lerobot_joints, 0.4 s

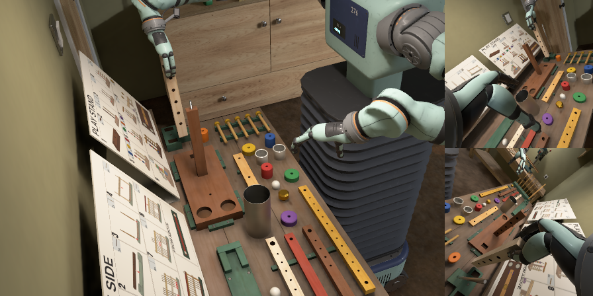R joints 81 44 -55 63 140 -96 -27, 568 -125 297, 0 -1 -100, 0 100 -1, 13, tips 12 25 104, 19 51 105, 4 52 106. L joints -20 71 28 134 113 -67 21, 327 313 262, 2 -31 -95, -88 45 -16, 81, tips 13 10 103, 18 -89 104, 3 -90 105. Torso joints 306. Base. Camera 691 941 882, -18 -75 -64, -95 30 -9
{"right_j1.pos": 80.8, "right_j2.pos": 44.0, "right_j3.pos": -55.1, "right_j4.pos": 63.4, "right_j5.pos": 139.7, "right_j6.pos": -95.8, "right_j7.pos": -27.2, "right_grip.pos": 16, "right_thumb_x.pos": 12.4, "right_thumb_y.pos": 25.4, "right_thumb_z.pos": 104.1, "right_index_x.pos": 18.6, "right_index_y.pos": 50.6, "right_index_z.pos": 105.2, "right_middle_x.pos": 3.8, "right_middle_y.pos": 51.5, "right_middle_z.pos": 105.6, "left_j1.pos": -19.9, "left_j2.pos": 71.0, "left_j3.pos": 28.3, "left_j4.pos": 133.6, "left_j5.pos": 113.0, "left_j6.pos": -67.4, "left_j7.pos": 21.4, "left_grip.pos": 100, "left_thumb_x.pos": 12.7, "left_thumb_y.pos": 10.3, "left_thumb_z.pos": 103.3, "left_index_x.pos": 17.8, "left_index_y.pos": -89.1, "left_index_z.pos": 104.2, "left_middle_x.pos": 3.4, "left_middle_y.pos": -89.6, "left_middle_z.pos": 105.2, "t1.pos": 306.3, "forward.pos": 0.0, "left.pos": 0.0, "turn_left.pos": 0.0}

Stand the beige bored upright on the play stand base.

{"right_j1.pos": 82.0, "right_j2.pos": 39.3, "right_j3.pos": -56.4, "right_j4.pos": 68.8, "right_j5.pos": 134.2, "right_j6.pos": -89.5, "right_j7.pos": -20.8, "right_grip.pos": 0, "right_thumb_x.pos": 14.6, "right_thumb_y.pos": 41.1, "right_thumb_z.pos": 98.7, "right_index_x.pos": 17.2, "right_index_y.pos": 40.3, "right_index_z.pos": 101.5, "right_middle_x.pos": 3.8, "right_middle_y.pos": 45.6, "right_middle_z.pos": 103.3, "left_j1.pos": -19.9, "left_j2.pos": 71.0, "left_j3.pos": 28.3, "left_j4.pos": 133.6, "left_j5.pos": 112.9, "left_j6.pos": -67.4, "left_j7.pos": 21.4, "left_grip.pos": 100, "left_thumb_x.pos": 12.7, "left_thumb_y.pos": 10.3, "left_thumb_z.pos": 103.3, "left_index_x.pos": 17.8, "left_index_y.pos": -89.1, "left_index_z.pos": 104.2, "left_middle_x.pos": 3.4, "left_middle_y.pos": -89.6, "left_middle_z.pos": 105.2, "t1.pos": 306.3, "forward.pos": 0.1, "left.pos": -0.1, "turn_left.pos": 0.0}
